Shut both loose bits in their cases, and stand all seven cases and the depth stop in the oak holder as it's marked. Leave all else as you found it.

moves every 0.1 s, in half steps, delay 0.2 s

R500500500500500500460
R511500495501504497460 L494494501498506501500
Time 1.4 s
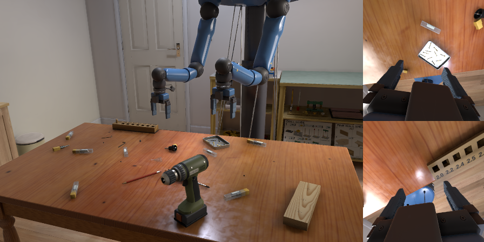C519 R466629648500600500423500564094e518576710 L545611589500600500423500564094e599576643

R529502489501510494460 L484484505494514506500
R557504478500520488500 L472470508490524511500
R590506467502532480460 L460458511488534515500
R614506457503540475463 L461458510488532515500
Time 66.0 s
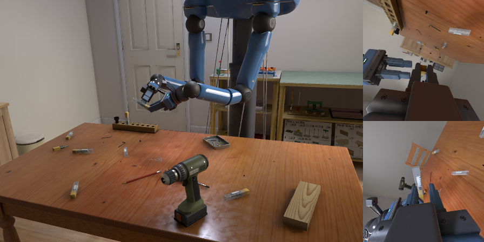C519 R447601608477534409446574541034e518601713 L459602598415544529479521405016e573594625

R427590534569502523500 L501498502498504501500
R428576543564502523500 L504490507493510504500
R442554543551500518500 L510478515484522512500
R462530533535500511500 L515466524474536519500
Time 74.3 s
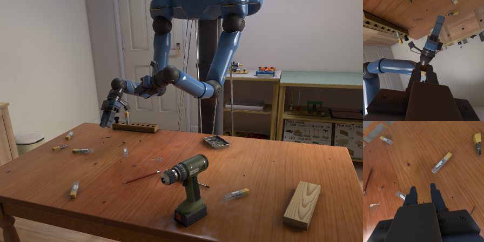C519 R401624598475576440420520557034e460600696 L444583601427544553431454444016e535588625

B502497502
B502496503
B502495504
B502493505
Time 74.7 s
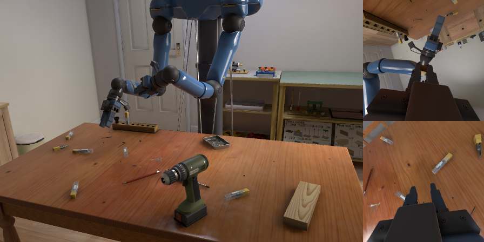C519 R400624598476576440420519557034e459600696 L444582601427544552432454444016e534588625

B503492505
B504492506
B504492506
B504491507
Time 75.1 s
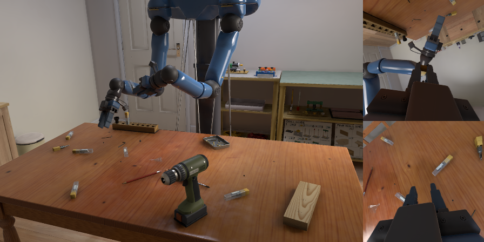C519 R399624596477576440419520556034e456600695 L442582600426544551432454443016e532588626

B504491507
B504491507
B503491506
B503491506
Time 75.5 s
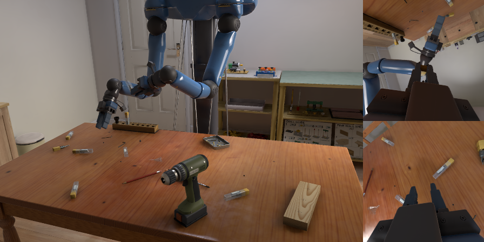C519 R397624594478576439418520554034e452600694 L440583598425544550434454441016e529588626

B504491506
B504492506
B503494505
B502495504
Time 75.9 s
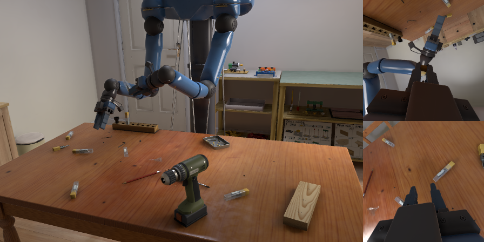C519 R394624592479576439417520553034e448600693 L437582597424544548435454440016e527588627

B501496503
B501497502
hold
B501499501
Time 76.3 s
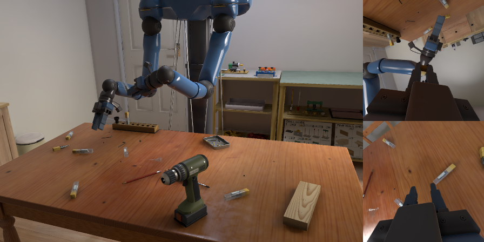C519 R393624590480576438417520552034e446600692 L436583596424544548435454439016e525588627

B501499501
B501497502
B501496503
B502495504
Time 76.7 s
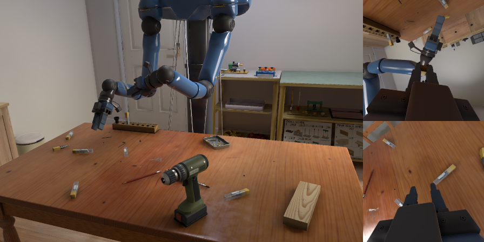C519 R393624590480576438416520551034e445600692 L436583596424544547436454439016e525588627

B503494504
B503492505
B503492506
B504491507
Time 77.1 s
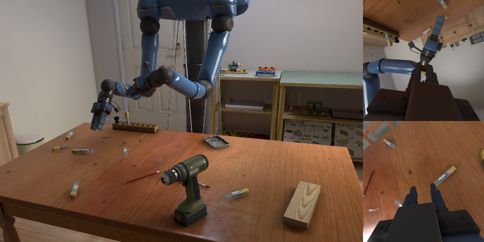C519 R392624588481576438416520550034e443600691 L435582595423544546436454439016e523588627

B504491507
B504491507
B504491506
B504491506
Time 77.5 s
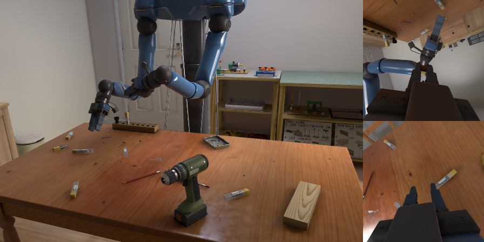C519 R390624586482576438415520549034e439600689 L433583593422544545438454437016e521588627

B503491506
B503492506
B503492506
B503493505
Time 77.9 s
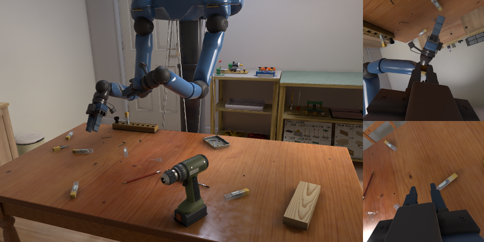C519 R388624584483576437414520547034e435600688 L430583592421544543439454436016e518588627

B502495504
B502496503
hold
B501499501
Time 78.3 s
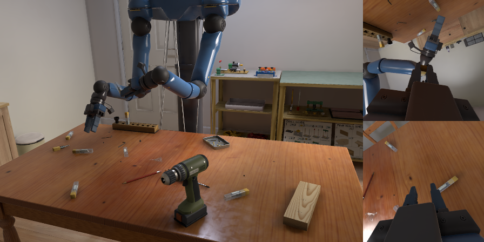C519 R387624582484576437413520546034e432600687 L429583591421544542440454435016e516588627

hold
hold
hold
hold
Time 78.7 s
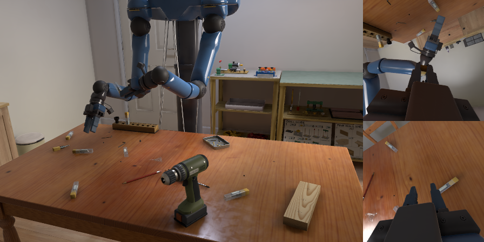C519 R387624581484576437413520546034e432600687 L429583590421544542440454435016e516588627

R490504511507496500500
R478508525518490498500
R459516547534482498500
R438522567548474498500
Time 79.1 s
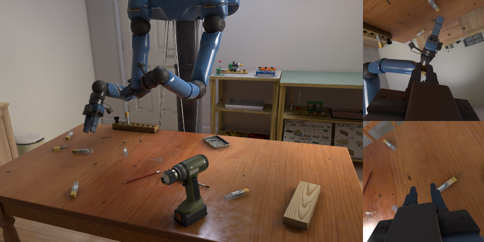C519 R384625584487580442412517543034e430599685 L429582590421544542440454435016e516588627

R424526583558468499500
R418526591563466498500
R414524596566466496500
R414520596567466498500
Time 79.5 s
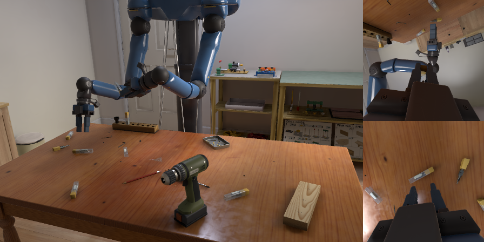C519 R369631601497597476404503526034e419595675 L429583590421544542440454435016e516588627

R414518596566464499500
R415516594566466499500
R424512583558470499500
R436510568547474499500
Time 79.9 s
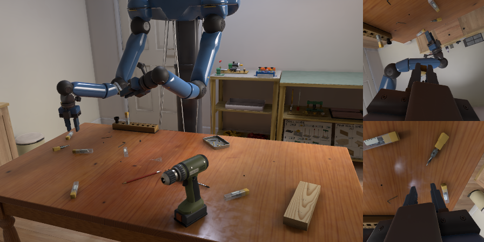C519 R350635621498597524400498500034e405586665 L429583590421544542440454435016e516588627

R454506548533482500500
R472502527520488502500
R489500512510494501500
hold
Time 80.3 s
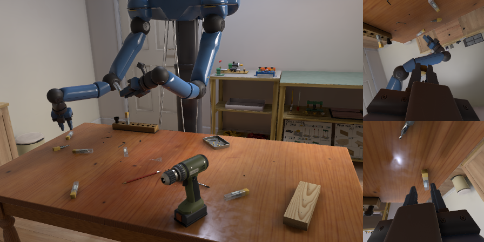C519 R339637632494587548401501486034e399580661 L429583590421544542440454435016e516588627

R500500500501500502500
hold
hold
R498510501500504500500
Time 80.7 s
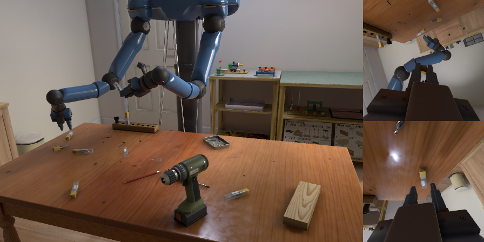C519 R339637632493587550401500485034e399580660 L429583590421544542440454435016e516588627

R498522504498508501500
R498532504498510501500
R497538502501510502500
R497536502
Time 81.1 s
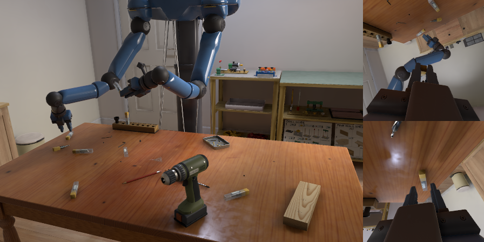C519 R338641633495587549401500490034e397579660 L429583590421544542440454435016e516588627

R500534500
R500528500
R500520500
R500510500
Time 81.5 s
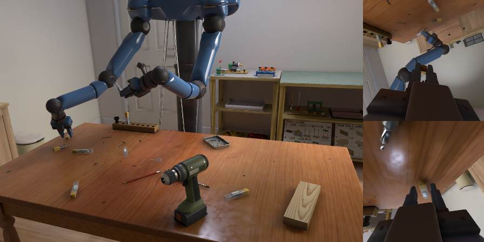C519 R338649633496586550400500492034e395576658 L429583590421544542440454435016e516588627

R500504500
hold
R500498500500500500479
R500498500
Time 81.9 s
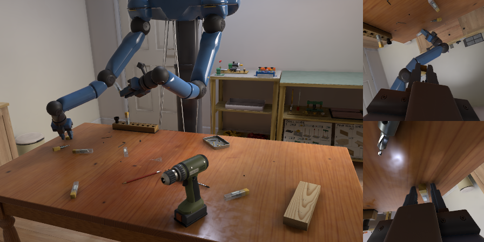C519 R338651633496586550400499492034e394575657 L429583590421544542440454435016e516588627

hold
hold
hold
hold
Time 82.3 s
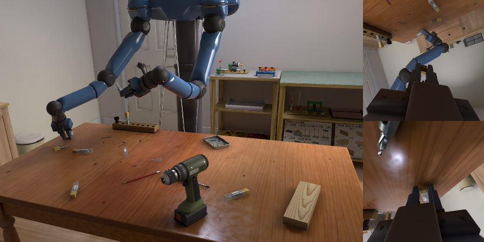C519 R338651633496586550400499492017e394575657 L429583590421544542440454435016e516588627

hold
hold
R500490500 L504502507494504501500
R500480500 L508508516484508505500
R501474502 L512516530471514511500
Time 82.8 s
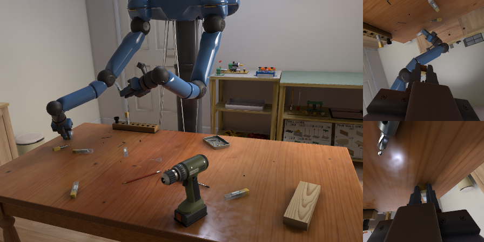C519 R338650633496586550400500492017e395576657 L429583590421544542440453435016e516588628

R501470502 L517522542462520514500
R502466499 L521526548456524516500
R503466493499498503500 L522526550453526515500
R508474483500490507500 L522526550451528516500
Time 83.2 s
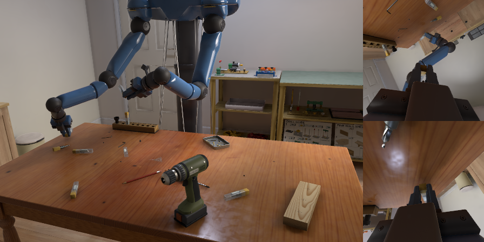C519 R338645633496587550400499492017e396577659 L432587598422548540438435457016e520593635

R515482472500484512500 L523528547451528516500
R521492461499480517500 L523528547453530515500
R525498456498476520500 L521526548453530515500
R528500454498474520500 L521526548453530515500
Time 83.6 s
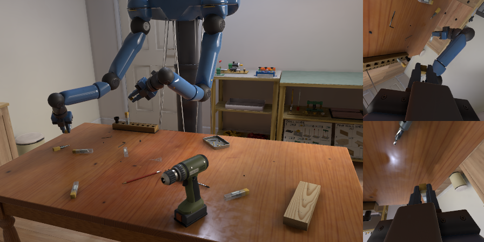C519 R340639628486586549402493484017e403582659 L437593608424553537442419497016e525597645

R530500453497474521500 L522526550455532514500
R532496454497474521500 L521526548455534514500
R533494455496474519500 L523528547455534514500
R531492459497476518500 L523526547455534514500
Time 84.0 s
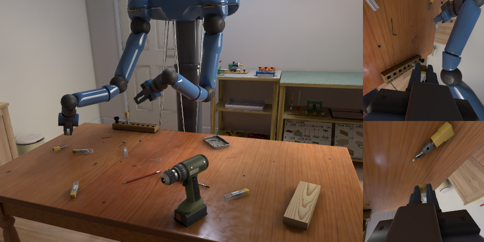C519 R347639618463583542409477466017e413587660 L441599619427558535455420540016e531600655

R528490466498478515500 L521526548454534513500
R523492476497484511500 L520526547454534513500
R514496484497492507500 L520526547455534514500
R506498494498496504500 L520526547456536513500
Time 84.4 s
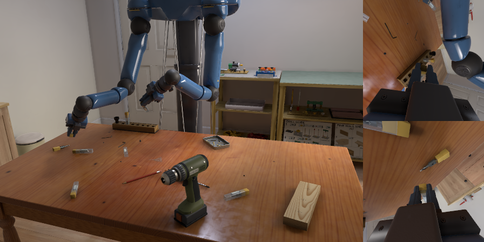C519 R353638609446578532420465451017e421590663 L446605630430563532477437575016e539601664

L520526547455536512500
R500500500 L520524547455536512500
L521524546455536512500
L519524542460536511500
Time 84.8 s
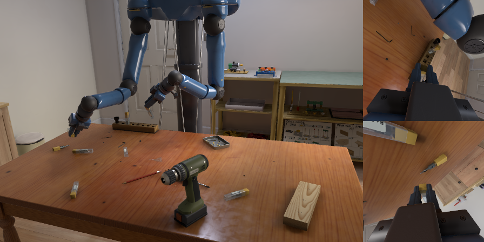C519 R355637608444577529422462449017e422591663 L450611640432567528505466594016e548601672

L516520537466530510500
L511514526477522505500
L507508515486514504500
L503502505494506501500
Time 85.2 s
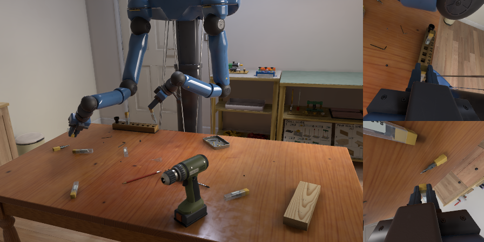C519 R355637608444577529422462449017e422591663 L454616649433570525530495595016e556600677

L501500502
hold
hold
L500502500503500512500
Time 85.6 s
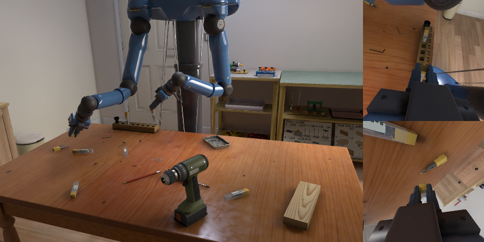C519 R355637608444577529422463449017e422591663 L454617650434571524534499594016e557600677

L498506501507500526500
L498508501509498530500
L500506500508498528500
L500508500504498518500
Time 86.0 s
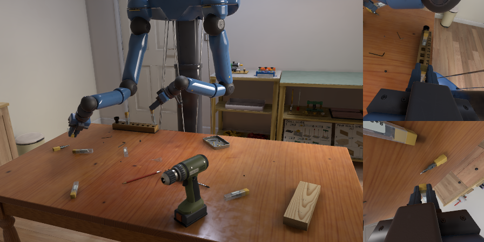C519 R355637608444577529422463449017e422591663 L454618650424559527534501594016e561598682

L500512500
L500516500
L500518500
L500512500
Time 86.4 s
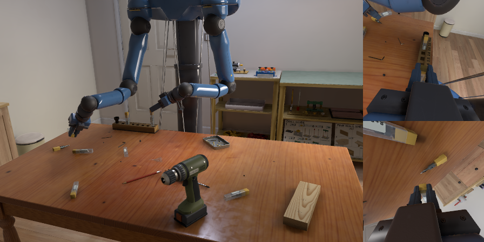C519 R355637608444577529422463449017e422591663 L454620650419552527533502594016e563597685

hold
hold
L501512502
L501524502501502497500
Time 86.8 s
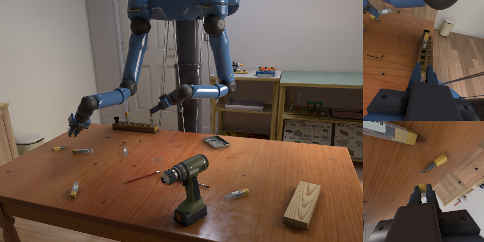C519 R355637608444577529422463449017e422591663 L454622650419552527533501594016e563597685

L501522502
L500514500500500500510
L502508499500500500506
hold
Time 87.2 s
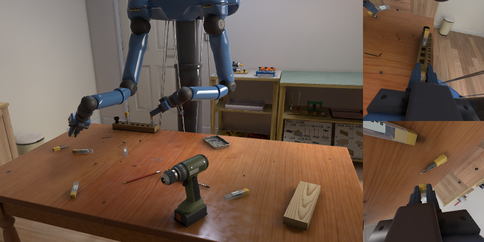C519 R355637608444577529422463449017e422591663 L454626650420553528533501594016e563597684

L500500500
L502498499
R503498498500502500500 L511490495
R507496496496504500500 L524484492
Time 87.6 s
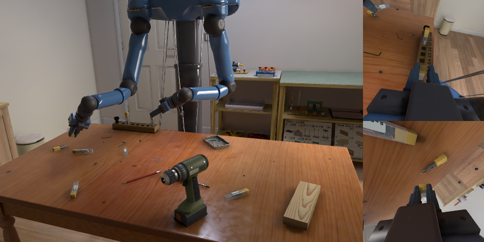C519 R355637608444577529422463449017e422591663 L454627650420553528534501594022e563597685

R511490491489506497500 L535478488500498500500
R518486487483508496500 L538474481502496499500
R521484484481510496500 L528480469506486494500
R523486483479512497500 L512490455511474488512
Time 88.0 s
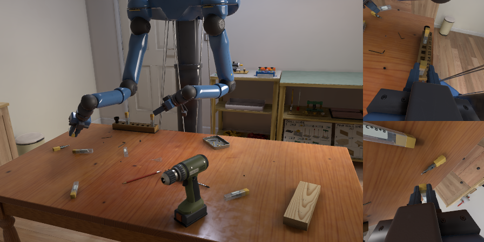C519 R357636606446580526420460456017e422591664 L461622647420553527532500595022e563596690

R522486482479512497500 L491504444517464482500
R522486482481512496500 L474518436519456478500
R522484482480512494500 L466524434519452478500
R523484481480510494500 L464526435519452478500
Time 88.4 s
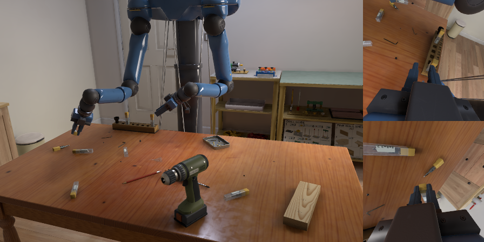C519 R362632602451585517415457470017e423592665 L460623635421560513506486599034e559598687

R523484481480510494500 L465526437519452478500
R522484482481510493500 L467526436519452478500
R523484483481510493500 L468526437519452478500
R523484483481512493500 L466524439521450477500
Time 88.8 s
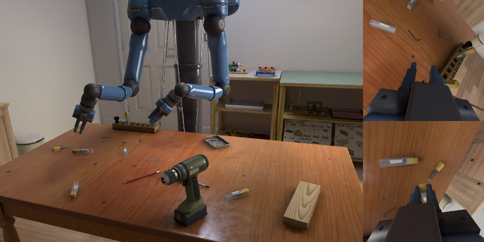C519 R367629598456590508411458483017e424592666 L452629621431572496468474591034e552601676

R520486483484510493500 L467522440521450477500
R517488485487508494500 L468518442519452478500
R512490490491504496500 L468514445519452478500
R508494495493502497500 L469510446521452477500
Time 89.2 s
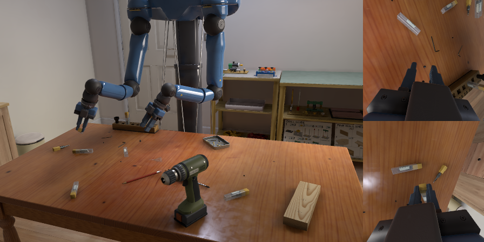C519 R372626595461592499408461495017e425593666 L445634607447584486433469568034e538601664

L468508449521452477500
L469506451518452477500
L470504453518452477500
L471504457519452478500
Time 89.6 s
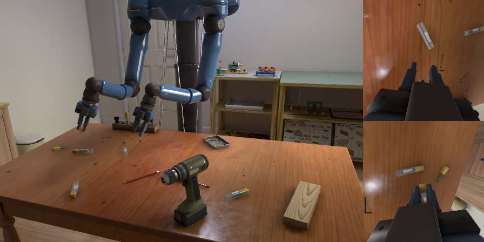C519 R373625594462593497407462498017e425593666 L438636596469594484409475534034e520597651

L470504460521452480500
L471504461519452478500
L474506467518456479500
L479506473515462483500
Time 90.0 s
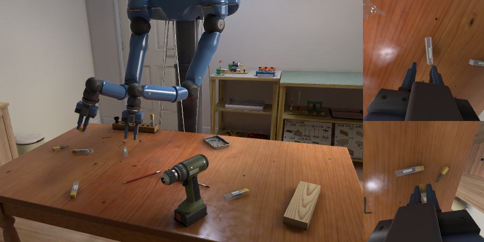C519 R373625594462593497407462497017e425593666 L432637586490599491401489495034e502587638

L487506482511474488500
L494502490507484493500
hold
hold
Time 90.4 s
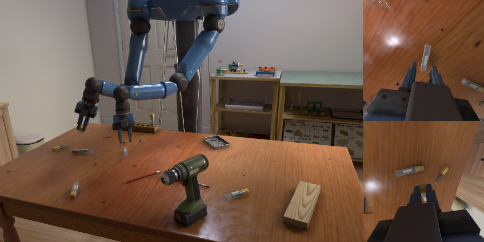C519 R373625594462593497407462497017e425593666 L428639582501600500404501473034e492577630

hold
hold
L498512501
L497524502500502500500
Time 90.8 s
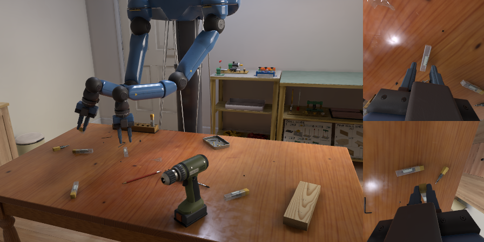C519 R373625594462593497407462497017e425593666 L428638582500600500404500473034e492577630

L494532501500504500500
L494538501
L498538501
L500534500
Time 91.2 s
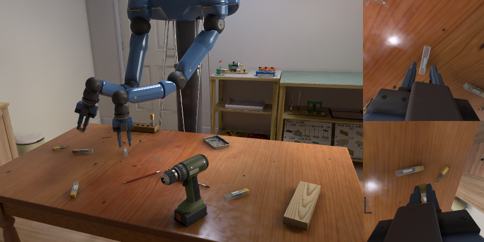C519 R373625594462593497407462497017e425593666 L427645582501600500403501474034e490575629

L500528500
L500520500
L500510500
hold
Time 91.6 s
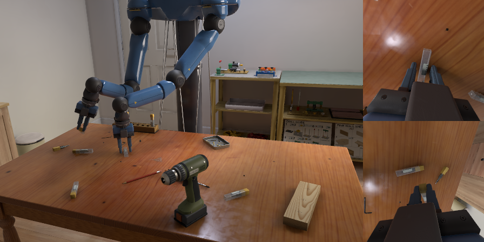C519 R373625594462593497407462497017e425593666 L427652582501600500403501474034e489573628

hold
L501500502501502502466
hold
L500500500500500500500
hold
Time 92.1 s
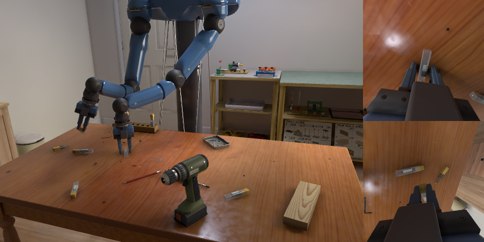C519 R373625594462593497407462497017e425593666 L427652582500600500403500475034e489574628

L500498500
hold
hold
hold
